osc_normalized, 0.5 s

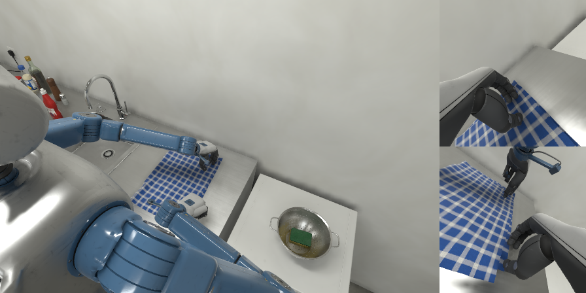R 455 -93 82, 4 1 -100, 98 -17 3, 40, tips 20 36 176, 33 97 178, 9 97 178, -14 57 94, -30 56 85. L 765 -17 86, 2 -1 -100, -98 17 -2, 40, tips 21 -36 177, 33 -97 178, 9 -97 178, -14 -57 94, -30 -56 85. Camera -10 -437 1149, 63 29 -72, 45 -89 3

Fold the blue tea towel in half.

[-0.003, 0.003, -0.020, 0.000, 0.000, 0.000, 0.40, 0.000, 0.000, 0.000, 0.000, 0.000, 0.000, 0.000, 0.000, 0.000, 0.000, 0.000, 0.000, 0.000, 0.000, 0.000, 0.069, 0.017, -0.022, 0.000, 0.000, 0.000, 0.41, 0.000, 0.000, 0.000, 0.000, 0.000, 0.000, 0.000, 0.000, 0.000, 0.000, 0.000, 0.000, 0.000, 0.000, 0.000]
